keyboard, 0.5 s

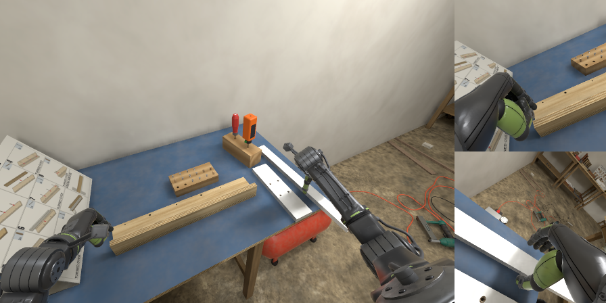R 324 610 542, 0 100 0, 87 0 50, 62, tips 15 8 125, 21 85 125, 4 86 125, -12 86 121, -28 87 109. L -322 529 317, 18 92 34, 45 24 -86, 0, tips 21 -44 80, 17 -48 125, 6 -44 75, -10 -40 66, -22 -38 59. Base. Camera 1448, 0 63 78, 100 0 0

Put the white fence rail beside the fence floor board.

R> a33 f6 w61 e1
